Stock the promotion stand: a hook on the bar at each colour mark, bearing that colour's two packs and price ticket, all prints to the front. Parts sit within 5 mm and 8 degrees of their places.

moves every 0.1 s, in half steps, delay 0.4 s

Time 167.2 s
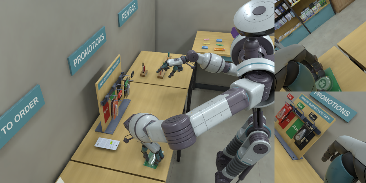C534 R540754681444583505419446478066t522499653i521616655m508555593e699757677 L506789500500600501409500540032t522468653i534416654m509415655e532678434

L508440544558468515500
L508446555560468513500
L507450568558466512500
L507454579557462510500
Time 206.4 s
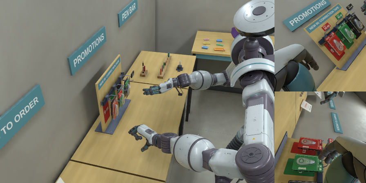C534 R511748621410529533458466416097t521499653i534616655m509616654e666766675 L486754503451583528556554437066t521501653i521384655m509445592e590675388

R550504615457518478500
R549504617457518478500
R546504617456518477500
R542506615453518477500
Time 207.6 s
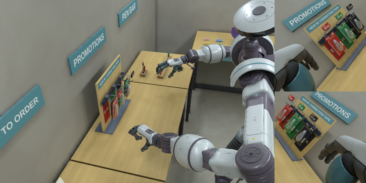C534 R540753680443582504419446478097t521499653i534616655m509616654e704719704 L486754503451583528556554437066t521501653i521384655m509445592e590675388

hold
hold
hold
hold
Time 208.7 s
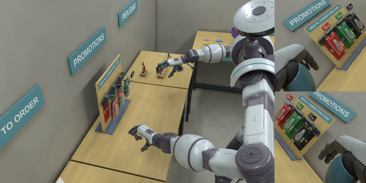C534 R540753680443582505419445479097t521499653i534616655m509616654e704719704 L486754503451583528556554437066t521501653i521384655m509445592e590675388

done
